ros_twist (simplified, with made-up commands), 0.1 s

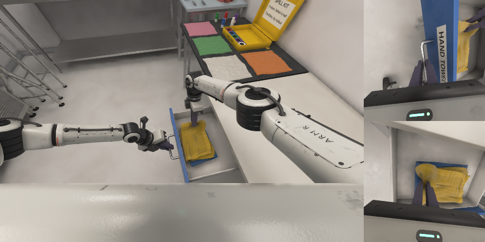R 518 -66 732, -23 -5 -97, -95 -22 24, 9. L 393 63 692, 11 -49 -87, 20 -84 50, 12. Base. Head 0 57. Camera 139 0 1349, 54 0 -84, 0 -100 0

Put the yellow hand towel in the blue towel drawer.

right_twist: {linear: {x: 0.000, y: 0.000, z: 0.000}, angular: {x: 0.00, y: 0.00, z: 0.00}}
right_gripper: {position: 0.030}
left_twist: {linear: {x: 0.000, y: 0.000, z: 0.000}, angular: {x: 0.00, y: 0.00, z: 0.00}}
left_gripper: {position: 0.000}
cmd_vel: {linear: {x: 0.000, y: 0.000}, angular: {z: 0.00}}
head: {pan: 0.00, tilt: 0.00}
